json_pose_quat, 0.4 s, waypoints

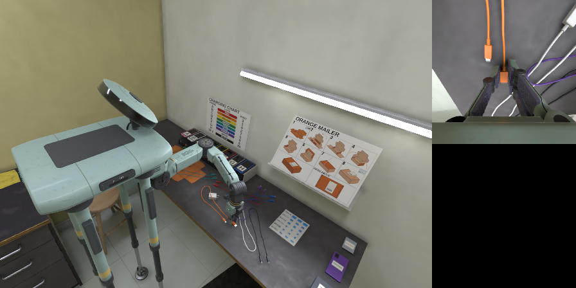R 488 -332 778, 0 0 -100, 99 -12 0, 15. Base. Camera -204 -777 1808, 63 56 -55, 70 -71 8
{"arm": {"position": [0.488, -0.332, 0.778], "rotation": [0.000, 0.750, 0.661, 0.000], "gripper": 0.015}, "base": [0.000, 0.000, 0.000]}

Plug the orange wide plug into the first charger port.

{"arm": {"position": [0.492, -0.308, 0.822], "rotation": [0.001, 0.744, 0.668, 0.000], "gripper": 0.000}}
